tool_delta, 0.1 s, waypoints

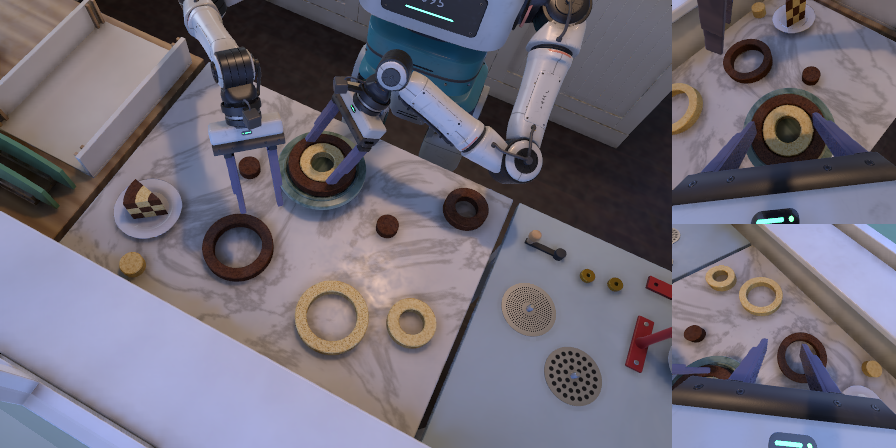R -107 892 459, 14 82 -55, -97 0 -24, 61. L 13 954 603, -50 84 -22, -40 0 92, 105. Base. Camera 1914, 4 91 42, 100 -4 0

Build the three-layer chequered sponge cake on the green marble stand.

R500499500 L512455500501500499460 B500500500
